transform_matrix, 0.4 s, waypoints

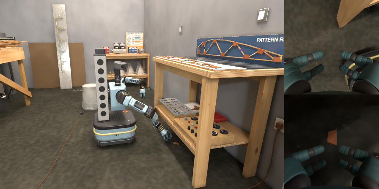R 558 -240 32, 59 -39 -71, -55 -84 0, 26, tips 19 -22 108, 19 21 108, -19 21 108, -19 -21 108. L 387 231 347, 16 -6 -98, -34 -94 0, 33, tips 19 25 109, 19 -24 109, -19 -25 109, -19 25 109. Base. Camera -118 -1750 998, 23 93 -28, 97 -24 0
right matrix: 0.590 -0.550 0.591 0.558 -0.387 -0.835 -0.391 -0.240 0.708 0.002 -0.706 0.032; gripper: 0.026; thumb: 0.019 -0.022 0.108; index: 0.019 0.021 0.108; middle: -0.019 0.021 0.108; ring: -0.019 -0.021 0.108
left matrix: 0.925 -0.344 0.164 0.387 -0.339 -0.939 -0.059 0.231 0.174 -0.001 -0.985 0.347; gripper: 0.033; thumb: 0.019 0.025 0.109; index: 0.019 -0.024 0.109; middle: -0.019 -0.025 0.109; ring: -0.019 0.025 0.109
base: 0.000 0.000 0.000

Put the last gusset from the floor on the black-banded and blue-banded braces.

right matrix: 0.576 -0.581 0.575 0.620 -0.411 -0.814 -0.411 -0.285 0.707 0.000 -0.707 0.010; gripper: 0.027; index: 0.019 0.022 0.109; middle: -0.019 0.022 0.109; ring: -0.019 -0.022 0.109
left matrix: 0.925 -0.344 0.164 0.387 -0.339 -0.939 -0.058 0.231 0.174 -0.002 -0.985 0.348; thumb: 0.019 0.024 0.109
